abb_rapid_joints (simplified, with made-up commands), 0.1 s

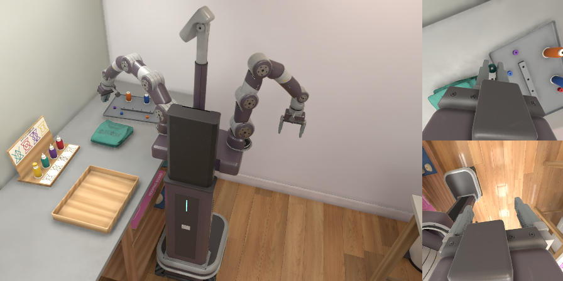R joints 65 1 0 131 0 48 -65, 169 -426 280, 0 0 -100, 0 -100 0, 94. L joints 62 41 24 67 1 25 -3, 334 694 138, 19 34 -92, 86 -51 -1, 19. Torso joints 697. Base. Camera -1284 -295 1316, 76 14 -63, 24 -97 7
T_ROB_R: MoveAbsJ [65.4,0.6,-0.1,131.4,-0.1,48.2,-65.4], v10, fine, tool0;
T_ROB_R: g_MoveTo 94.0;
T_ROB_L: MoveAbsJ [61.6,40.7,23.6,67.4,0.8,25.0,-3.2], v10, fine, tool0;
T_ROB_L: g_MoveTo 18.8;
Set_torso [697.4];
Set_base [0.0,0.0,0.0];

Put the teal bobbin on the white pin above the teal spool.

T_ROB_R: MoveAbsJ [65.4,0.4,0.1,131.3,0.0,48.2,-65.4], v10, fine, tool0;
T_ROB_L: MoveAbsJ [66.7,36.5,24.7,73.5,-0.2,22.2,-3.7], v300, fine, tool0;
T_ROB_L: g_MoveTo 13.0;
Set_base [0.0,0.1,0.0];
